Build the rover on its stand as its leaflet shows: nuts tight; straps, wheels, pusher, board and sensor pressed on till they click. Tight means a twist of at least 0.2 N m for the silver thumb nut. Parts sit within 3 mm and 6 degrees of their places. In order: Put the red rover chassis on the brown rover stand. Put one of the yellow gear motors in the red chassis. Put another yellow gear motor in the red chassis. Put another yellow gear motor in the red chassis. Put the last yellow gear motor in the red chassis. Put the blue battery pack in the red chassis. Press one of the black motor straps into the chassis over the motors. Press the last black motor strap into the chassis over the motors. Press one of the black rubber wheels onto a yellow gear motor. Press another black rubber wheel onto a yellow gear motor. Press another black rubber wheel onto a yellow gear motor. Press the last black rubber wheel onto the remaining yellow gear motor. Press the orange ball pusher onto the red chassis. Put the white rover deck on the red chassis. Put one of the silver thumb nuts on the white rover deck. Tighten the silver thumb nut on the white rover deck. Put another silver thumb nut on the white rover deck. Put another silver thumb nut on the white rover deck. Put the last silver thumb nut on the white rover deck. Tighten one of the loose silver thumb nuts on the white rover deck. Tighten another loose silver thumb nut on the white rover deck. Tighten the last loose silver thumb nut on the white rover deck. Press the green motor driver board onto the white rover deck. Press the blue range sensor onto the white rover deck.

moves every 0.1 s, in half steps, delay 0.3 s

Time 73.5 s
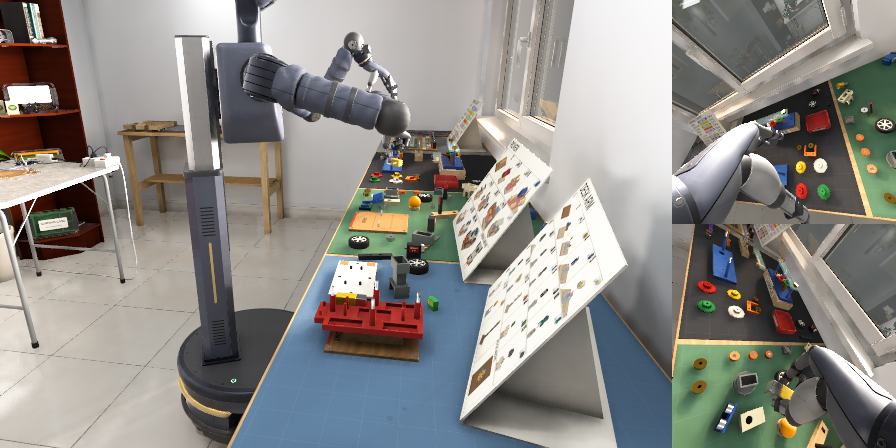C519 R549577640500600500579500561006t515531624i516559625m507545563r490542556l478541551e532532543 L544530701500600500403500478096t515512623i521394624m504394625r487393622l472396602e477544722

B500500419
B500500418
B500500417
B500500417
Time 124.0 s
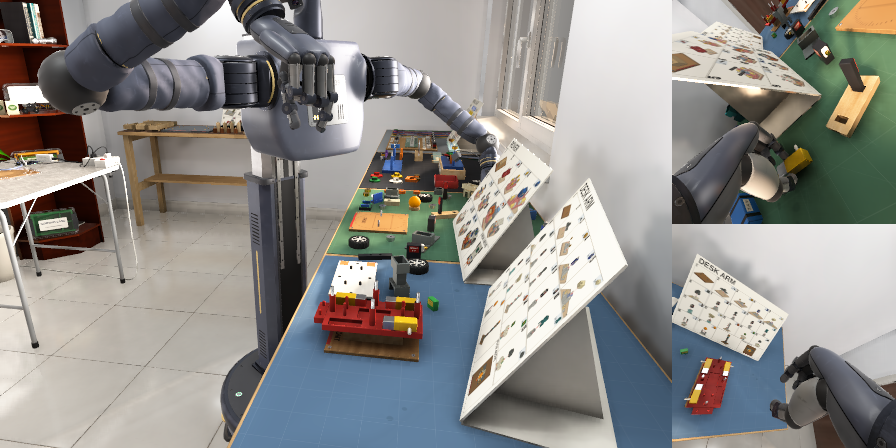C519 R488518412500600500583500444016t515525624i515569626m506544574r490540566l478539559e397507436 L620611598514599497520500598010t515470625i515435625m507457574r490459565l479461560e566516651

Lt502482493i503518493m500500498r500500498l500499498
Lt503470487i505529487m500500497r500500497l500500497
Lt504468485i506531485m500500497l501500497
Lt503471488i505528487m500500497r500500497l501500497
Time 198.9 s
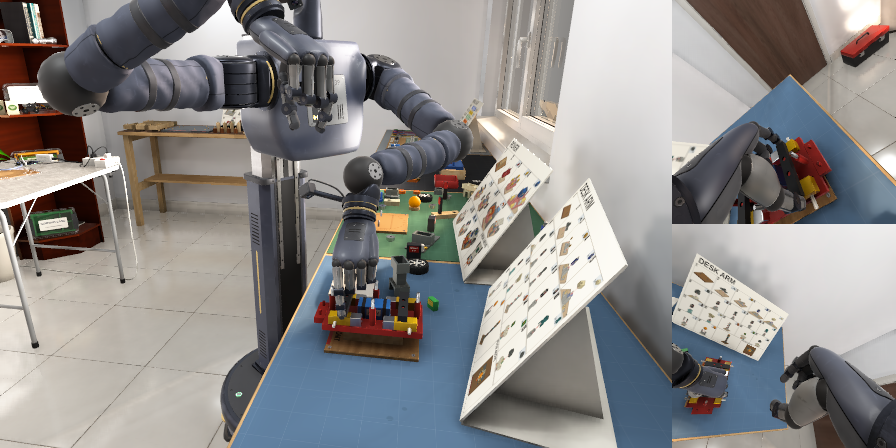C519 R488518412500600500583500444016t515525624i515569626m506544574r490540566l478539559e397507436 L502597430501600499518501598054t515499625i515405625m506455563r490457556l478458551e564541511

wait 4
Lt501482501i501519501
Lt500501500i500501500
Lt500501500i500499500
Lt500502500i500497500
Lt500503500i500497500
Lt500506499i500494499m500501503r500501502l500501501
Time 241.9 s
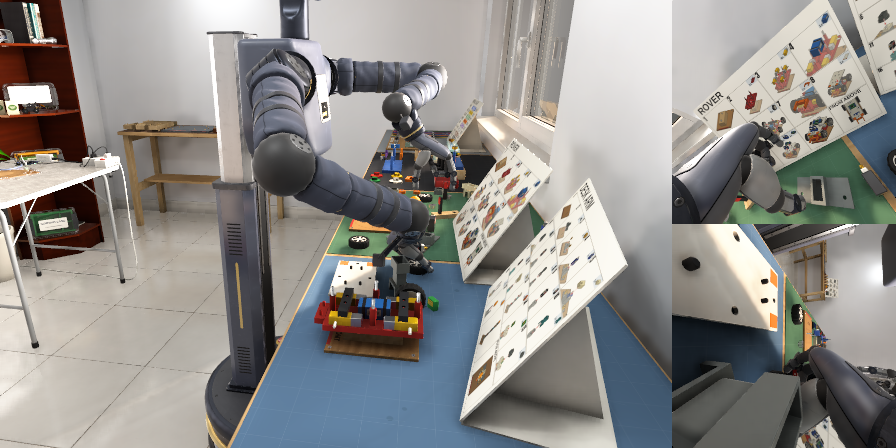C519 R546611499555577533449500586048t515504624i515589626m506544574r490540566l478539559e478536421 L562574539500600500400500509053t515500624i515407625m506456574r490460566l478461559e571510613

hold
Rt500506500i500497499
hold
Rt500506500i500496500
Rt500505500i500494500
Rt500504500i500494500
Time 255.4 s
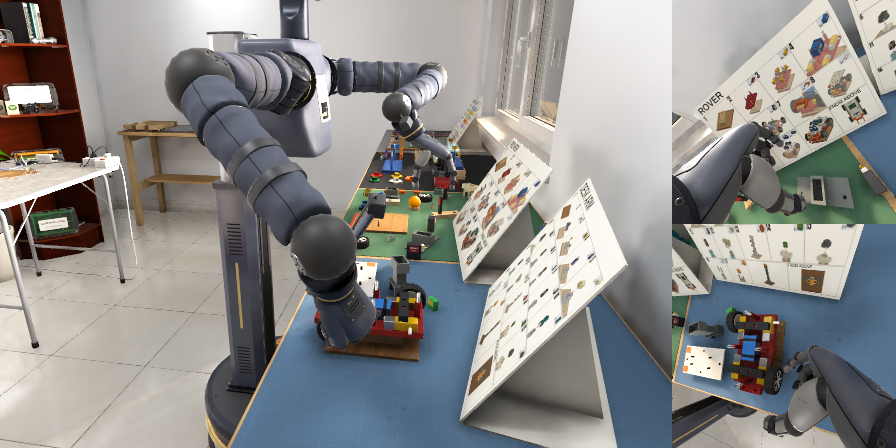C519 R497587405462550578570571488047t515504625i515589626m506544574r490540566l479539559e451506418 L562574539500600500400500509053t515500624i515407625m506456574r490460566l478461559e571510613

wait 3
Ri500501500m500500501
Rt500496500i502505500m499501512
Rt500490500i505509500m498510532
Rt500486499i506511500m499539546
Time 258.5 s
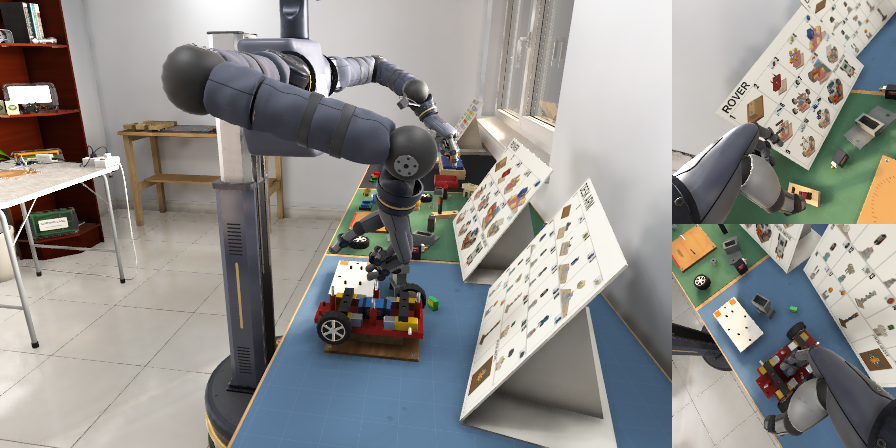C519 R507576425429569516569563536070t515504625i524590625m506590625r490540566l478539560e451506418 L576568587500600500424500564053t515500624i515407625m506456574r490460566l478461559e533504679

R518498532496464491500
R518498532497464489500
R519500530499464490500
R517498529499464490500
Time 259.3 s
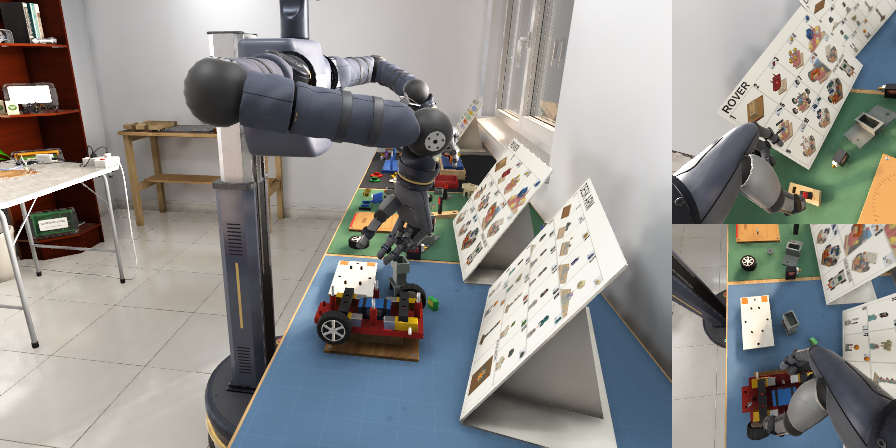C519 R516576437442578478550556566071t515504625i524590626m506590625r490540566l478539560e457509417 L576568587500600500424500564053t515500624i515407625m506456574r490460566l478461559e533504678

R512498531502466489500
R511500532504466490500
R508500533504464490500
R508500533504464490500
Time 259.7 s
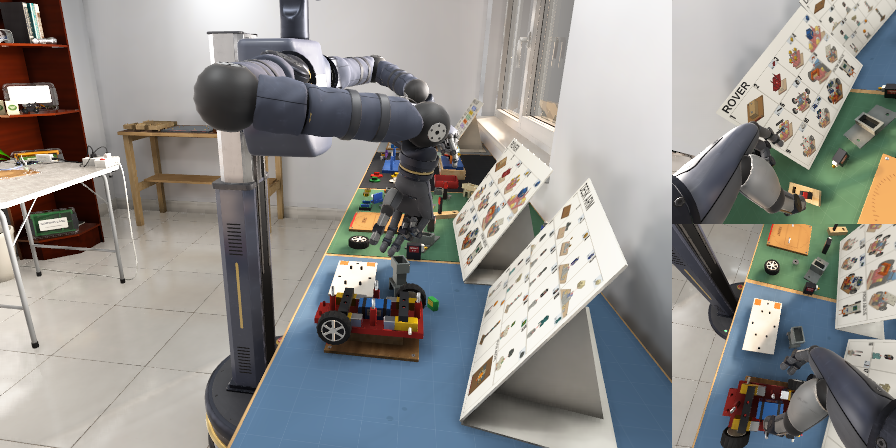C519 R519576443456583464535552578071t515504625i524590626m506590625r490540566l478539560e461511416 L576568587500600500424500564053t515500624i515407625m506456574r490460566l478461559e533504678

R507498535505464491500
R505498534507464493500
R503500533508464491500
R502500534508464491500
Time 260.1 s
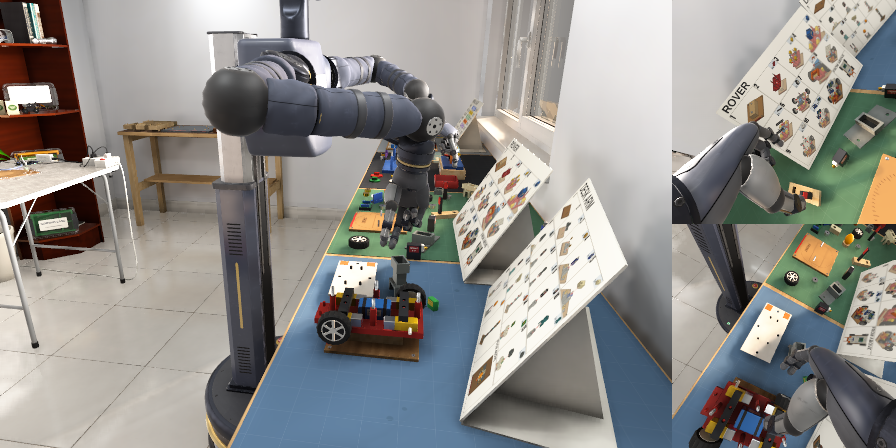C519 R522576450473586457516548586071t515504625i524590626m506590625r490540566l478539560e464512416 L576568587500600500424500564053t515500624i515407625m506456574r490460566l478461559e533504678

R502498534507464493500
R502498534507464493500
R501500536509464494500
R501500529508472495500
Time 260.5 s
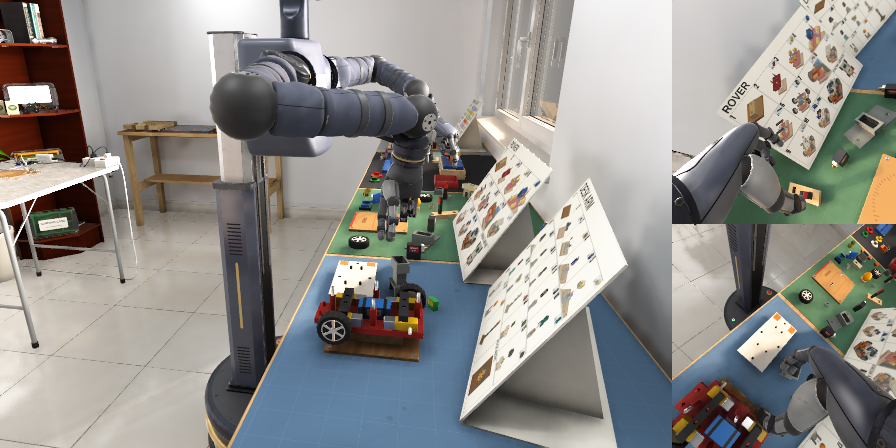C519 R524576459493590457491543590071t515504625i524590626m506590625r490540566l478539560e467514416 L576568587500600500424500564053t515500624i515407625m506456574r490460566l478461559e533504678

R501500514504486498500
hold
hold
R498500515504486498500
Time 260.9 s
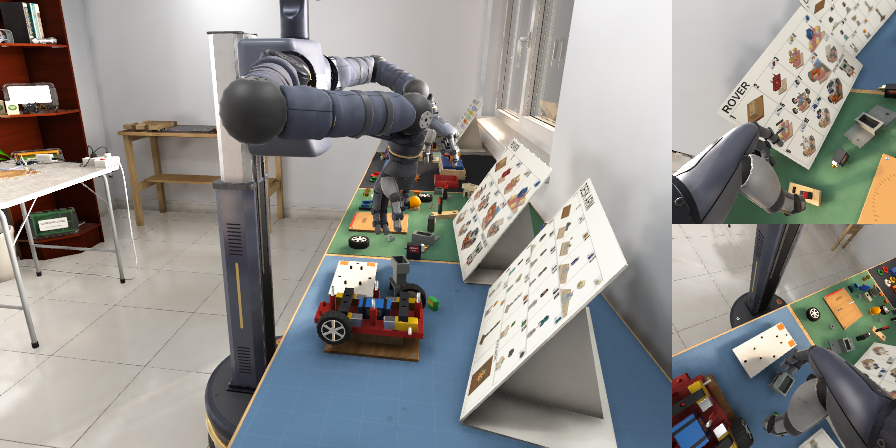C519 R525576464505592461475539589071t515504625i524590626m506590625r490540566l478539560e469515416 L576568587500600500424500564053t515500624i515407625m506456574r490460566l478461559e533504678

R497500531508470495500
R498500538509464496500
R498500538509464496500
R496500537509464496500
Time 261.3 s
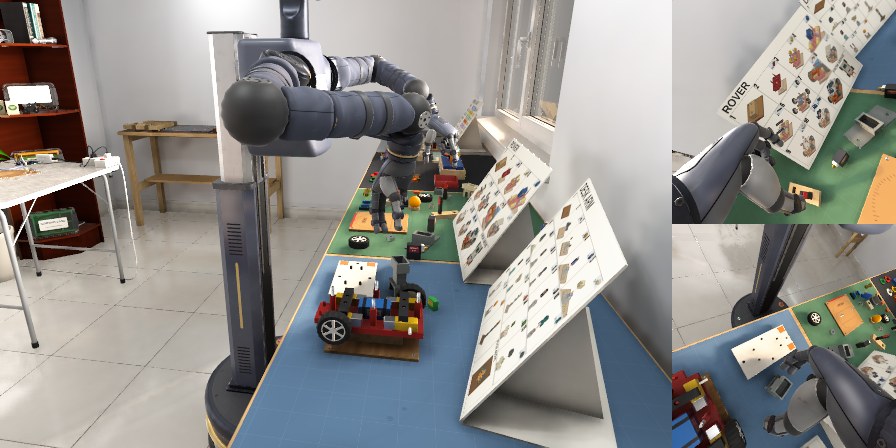C519 R524576468511593464466537586071t515504625i524590626m506590625r490540566l478539560e471516416 L576568587500600500424500564053t515500624i515407625m506456574r490460566l478461559e533504678

R494500536511464497500e521502501
R494498536511464497500e522504502
R495498539511464497500
R494500541510464499500
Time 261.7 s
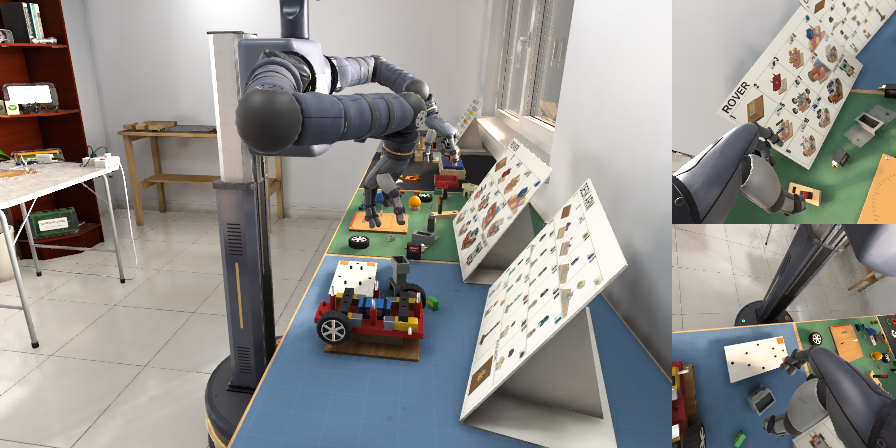C519 R524576476521594474446533578071t515504625i524590626m506590625r490540566l478539560e474518417 L576568587500600500424500564053t515500624i515407625m506456574r490460566l478461559e533504678

R492500540511464502500
R492500540511464502500
R491500541511464502500
R490500543511464502500
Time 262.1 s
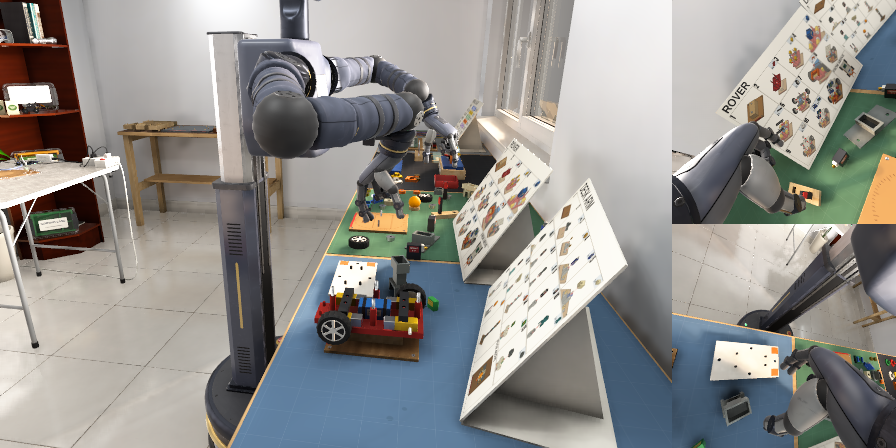C519 R523576485527595489427528562071t515504625i524590626m506590625r490540566l478539560e480520418 L576568587500600500424500564053t515500624i515407625m506456574r490460566l478461559e533504678

R490500543511464502500
R490500543510464504500
R491500541510464504500
R491500541510464504500
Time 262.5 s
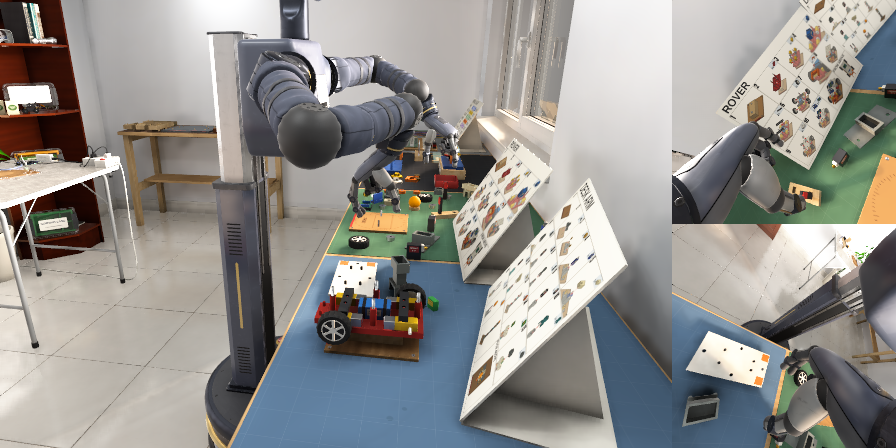C519 R521576495527596504412523542071t515504625i524590626m506590625r490540566l478539560e488525420 L576568587500600500424500564053t515500624i515407625m506456574r490460566l478461559e533504678

R490500543509464505500
R492500544509464508500
R492500544509464508500
R492500544507464507500e556516539
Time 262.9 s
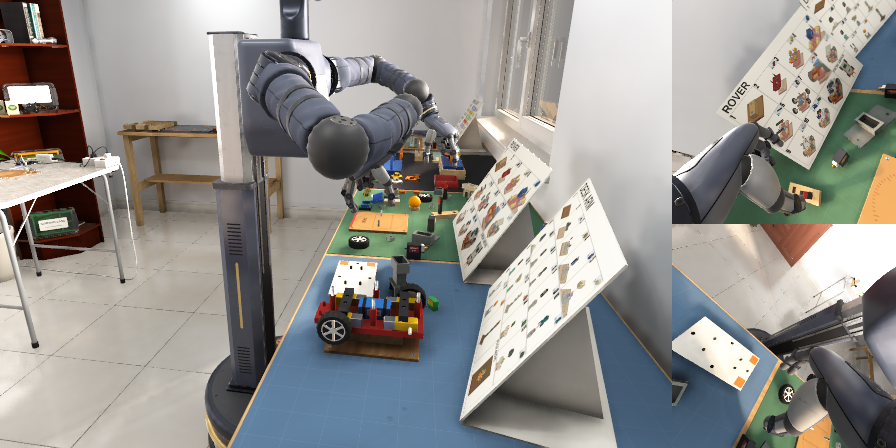C519 R519576505521596518403518517071t515504625i524590626m506590625r490540566l478539560e499530425 L576568587500600500424500564053t515500624i515407625m506456574r490460566l478461559e533504678

R492500544507464507500
R492502544507464507500
R492504544507464507500
R492508544506464509500
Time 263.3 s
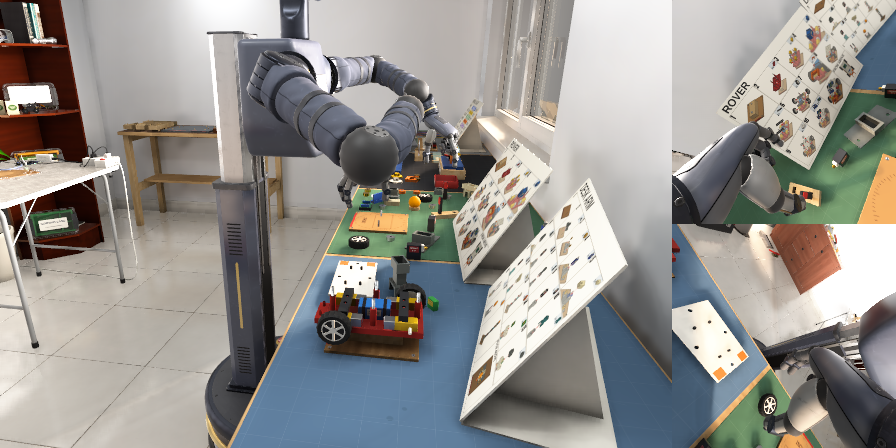C519 R517576515510595528401513491071t515504625i524590626m506590625r490540566l478539560e511535433 L576568587500600500424500564053t515500624i515407625m506456574r490460566l478461559e533504678

R493514545505464510500
R496520545505464510500e552500557
R497530543504464509500e549496558
R501548540504466509500e538508561
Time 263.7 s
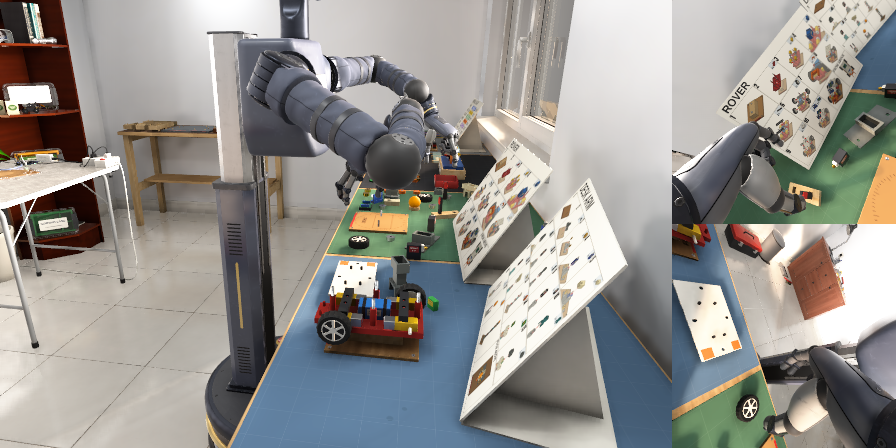C519 R514577525495594534407507465071t515504625i524590626m506590625r490540566l478539560e522539444 L576568587500600500424500564053t515500624i515407625m506456574r490460566l478461559e533504678

R503566537504466509500e532512559
R503578530503472507500e521518553
R505580522501478506500
R503568514501486503500
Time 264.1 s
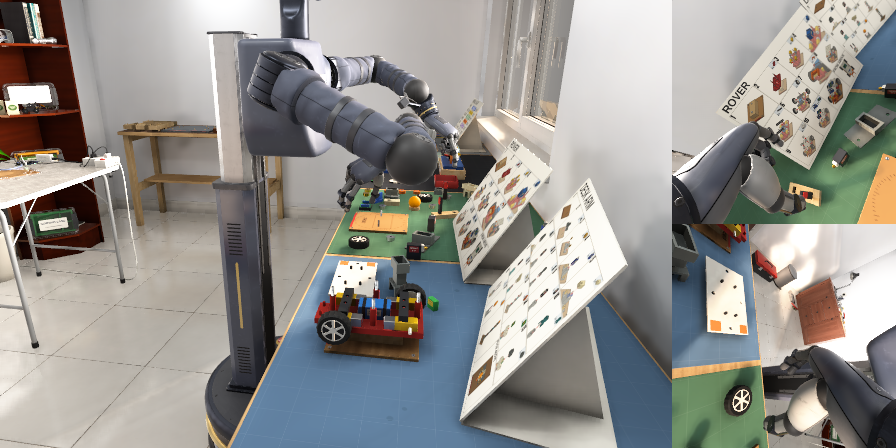C519 R513586534478592533419502441071t515504625i524590626m506590625r490540566l478539560e532541457 L576568587500600500424500564053t515500624i515407625m506456574r490460566l478461559e533504678

R501552506
R500528500
R498508499
hold
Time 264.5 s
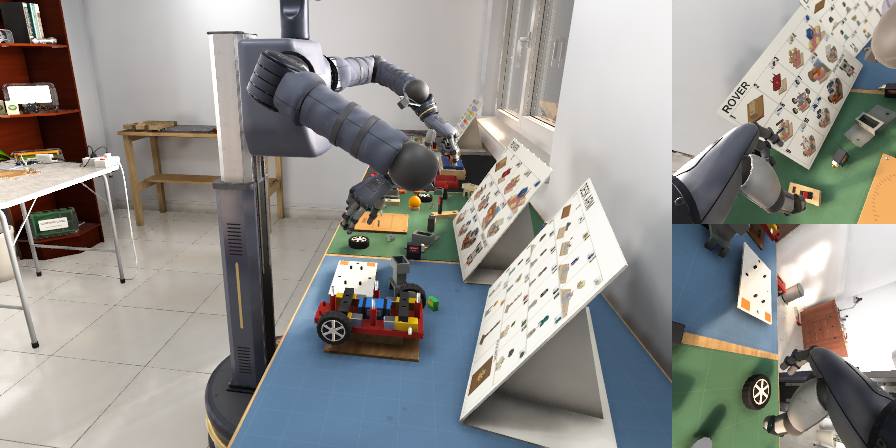C519 R514602538470591530429499430071t515504625i524590626m506590625r490540566l478539560e535546468 L576568587500600500424500564053t515500624i515407625m506456574r490460566l478461559e533504678

hold
hold
R500500500
R500500500500498500500
hold
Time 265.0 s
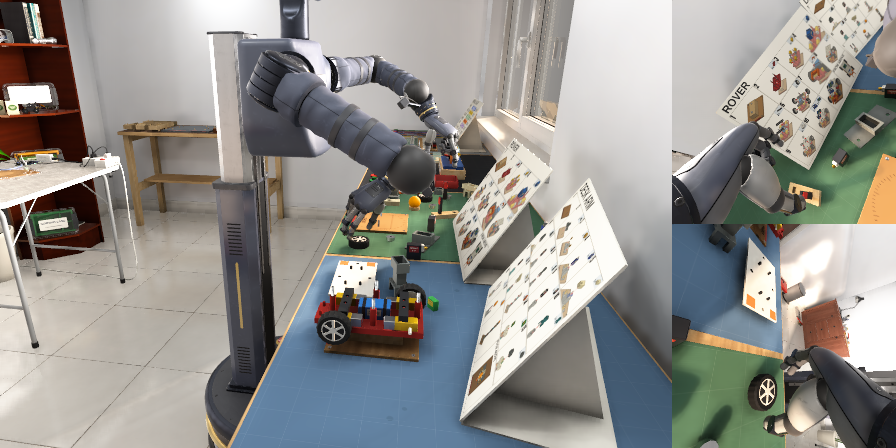C519 R514604538470591530429500430071t515504625i524590626m506590625r490540566l478539560e534548468 L576568587500600500424500564053t515500624i515407625m506456574r490460566l478461559e533504678

R500500500500500500500
hold
R500502500
R503514499
R504530500
R503536499
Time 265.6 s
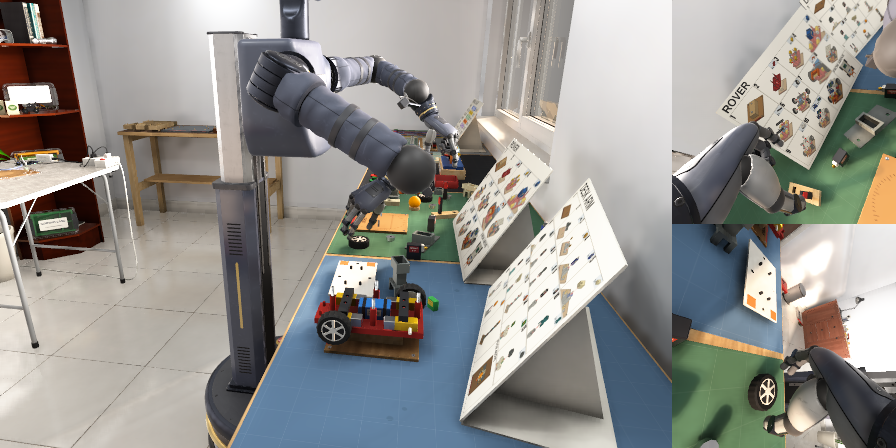C519 R514604538470591530429500430071t515504625i524590626m506590625r490540566l478539560e534548468 L576568587500600500424500564053t515500624i515407625m506456574r490460566l478461559e533504678

R501532498
R500520500
hold
hold
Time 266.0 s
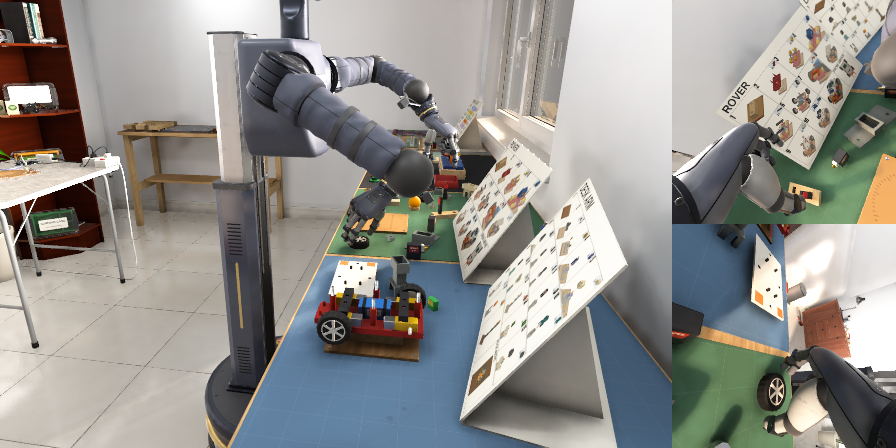C519 R515610538470591530429500430071t515504625i524590626m506590625r490540566l478539560e533551469 L576568587500600500424500564053t515500624i515407625m506456574r490460566l478461559e533504678

hold
Rt500503500i500495500m500495500
hold
Rt500503500m500495500
Rt500503500i500495500m500495500
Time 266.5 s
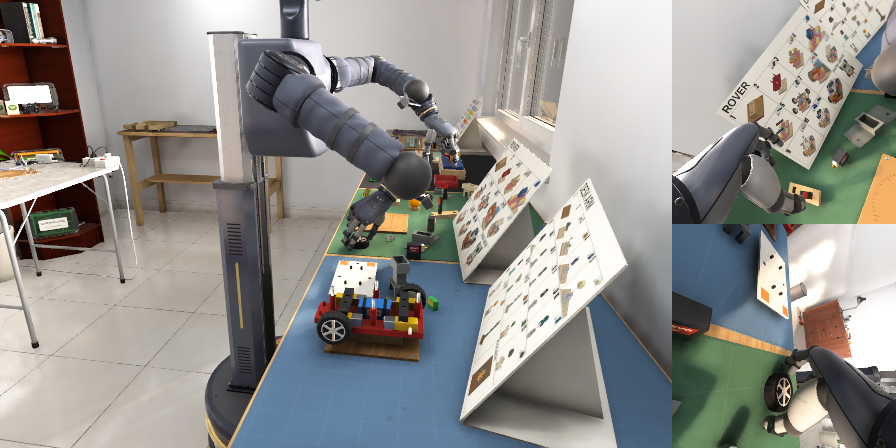C519 R515612538470591530429500429070t515505625i524590625m506589625r490540566l478539560e533551469 L576568587500600500424500564053t515500624i515407625m506456574r490460566l478461559e533504678

Rt500503500i500495500m500495500
Rt500503500i500495500m500495500
Rt500503500i500495500m500495500
Rt500503500i501495500m500495500
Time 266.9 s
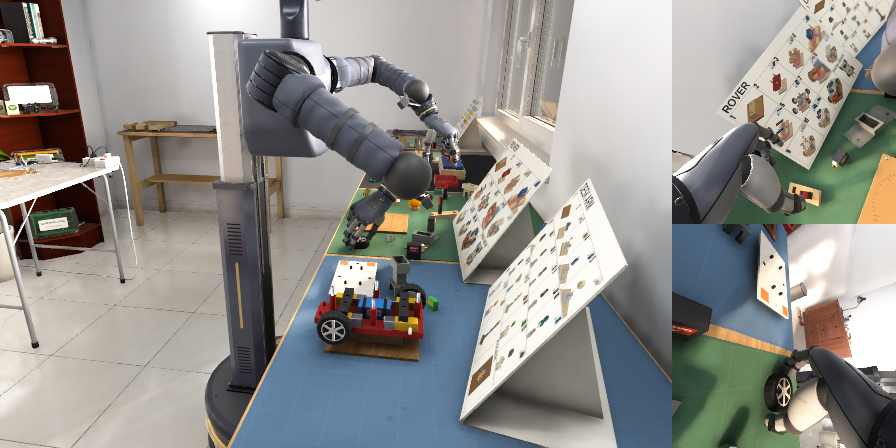C519 R514612538470591530429500430060t515508625i523585625m506582625r490540566l478539560e533551469 L576568587500600500424500564053t515500624i515407625m506456574r490460566l478461559e533504678

Rt500499500i501495500m500499500
Ri500495500
Ri500495500
Ri500495500
R500500500i500495500
Ri500495500
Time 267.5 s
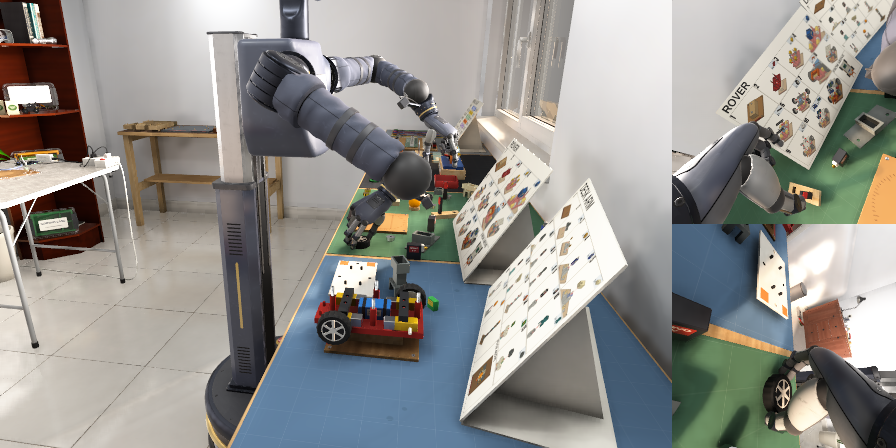C519 R514612538470591530429500430055t515509625i523578625m506579626r490540566l478539560e533551469 L576568587500600500424500564053t515500624i515407625m506456574r490460566l478461559e533504678

R500496500t500501500i500499500m500499500
R500492500t501515499i500495499m500493498r500500498l501500498
R500482500t502528496i499489498m500487497r500500497l501500497
R500468500t502536492i498484496m500484495r500500497
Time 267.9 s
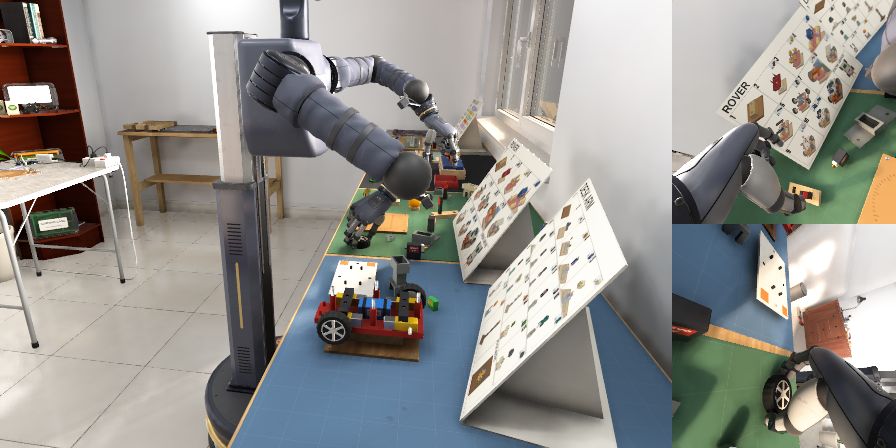C519 R515611538470591530429500430054t515508625i523576626m506579626r490540566l478539560e533551469 L576568587500600500424500564053t515500624i515407625m506456574r490460566l478461559e533504678

R498458499i498483496r500500497l501500497
R500456500t502536492i498480496m499481495r500500497
R500466500r500500497l500500498e509480496
R500484500r500500497l500500498
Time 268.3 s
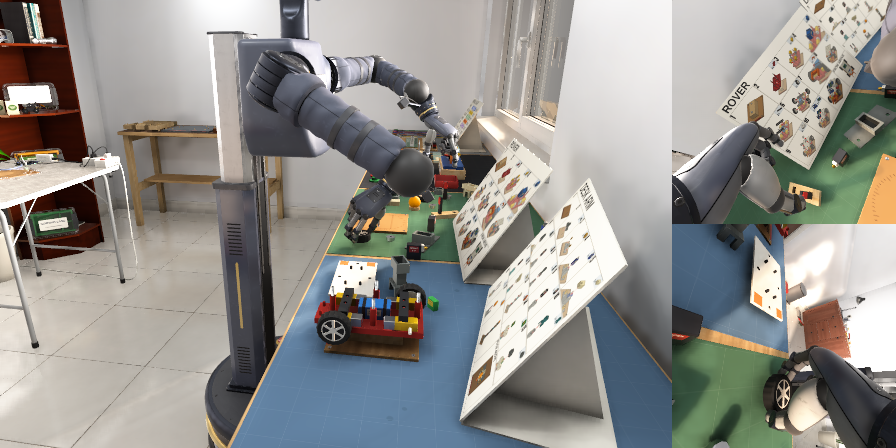C519 R515606538470591530429500430049t516512624i523575625m506577625r490540563l479539557e534550469 L576568587500600500424500564053t515500624i515407625m506456574r490460566l478461559e533504678

hold
Rt502536491i498482495r500501497l500501498
hold
hold
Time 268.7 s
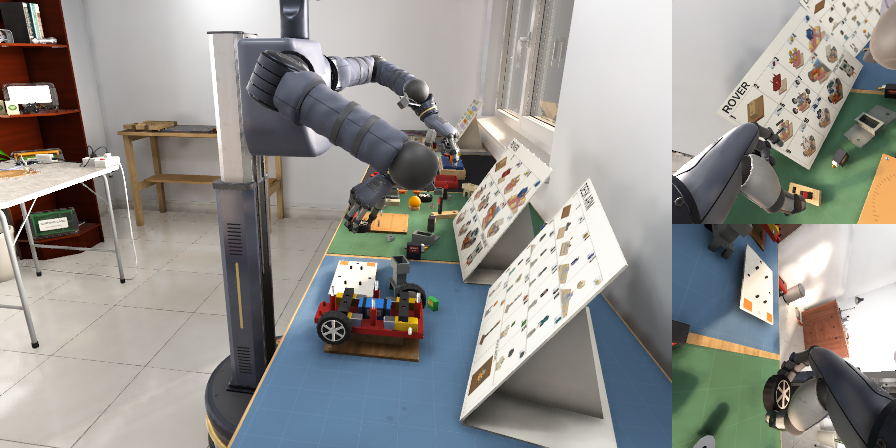C519 R515600538470591530429500430049t515511625i524574626m506576625r490540560l479539554e535546468 L576568587500600500424500564053t515500624i515407625m506456574r490460566l478461559e533504678

Rr499501499l500501499
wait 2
R500472493498506499500i499482496r500501499l500501499
R499442486498514496500
R499420476497522493500
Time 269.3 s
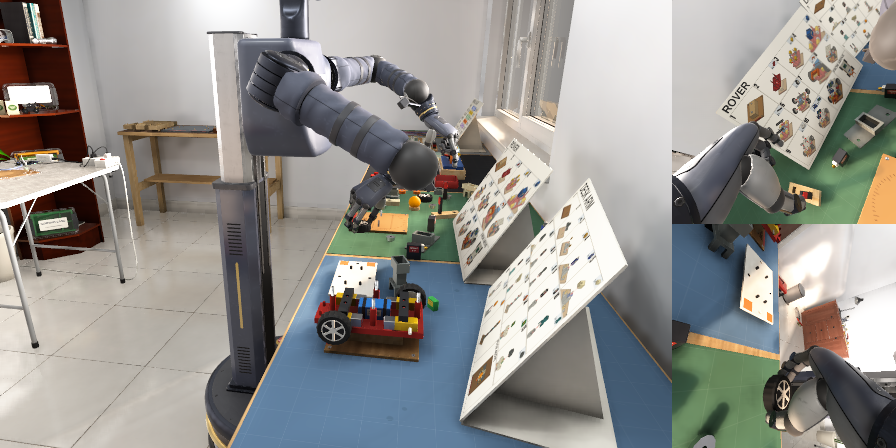C519 R515601538470591530429500430049t515511624i523574625m506576625r490541557l478541552e535546468 L576568587500600500424500564053t515500624i515407625m506456574r490460566l478461559e533504678

R499414467494528491500
R500430462491532492500
R501452463490536494500e481462444
R501470463490536494500e475468445
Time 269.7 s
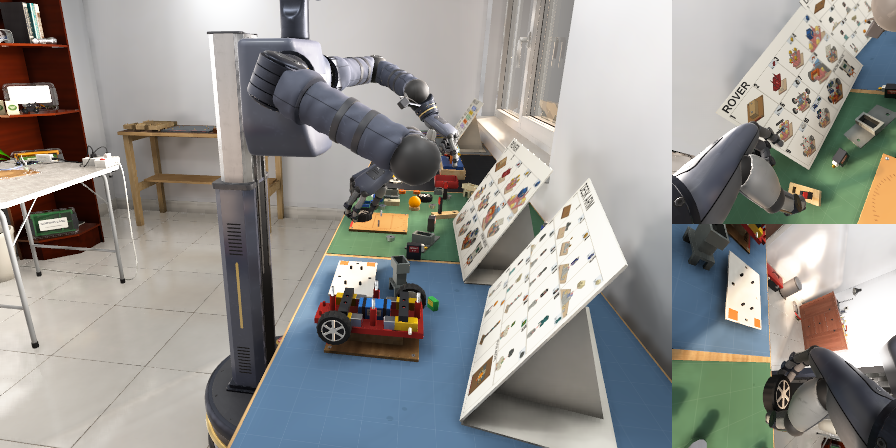C519 R515590535476592531422501437049t515511624i524574625m506576625r490542556l478542551e535541462 L576568587500600500424500564053t515500624i515407625m506456574r490460566l478461559e533504678

R501478461490534494500e470474446
R500486462490534494500
R501490463490536494500
R501494463489536495500
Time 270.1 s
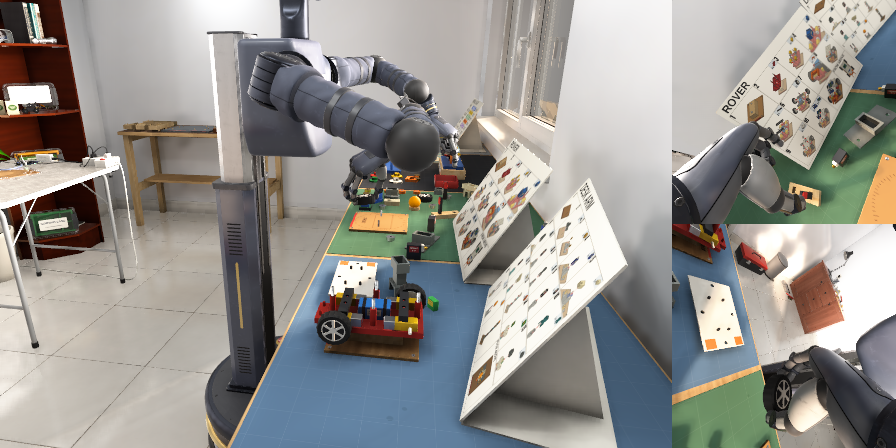C519 R516578526491596528408503462049t515511624i524574625m506576625r490542556l478542551e529532447 L576568587500600500424500564053t515500624i515407625m506456574r490460566l478461559e533504678

R501496463488534497500
R501498463488534497500
R504500463488534497500
R503500464488534497500
